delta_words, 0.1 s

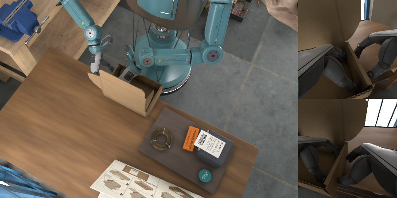R -150 1215 611, 58 75 -33, -54 4 -84, 60, tips 11 10 124, 19 85 125, 4 84 125. L -118 1220 593, -46 86 23, 41 -2 91, 91, tips 8 6 123, 17 -102 124, 4 -98 125. Base. Camera 1252, 3 92 38, 100 -3 0

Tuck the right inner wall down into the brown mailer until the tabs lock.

R right 10 up 1 near 2 ccw 1 tipright 1 close 1t510500501i502499500m500500500 L left 6 up 1 away 5 tipleft 1 close 15t514496502i505505501m500500500 B500500500
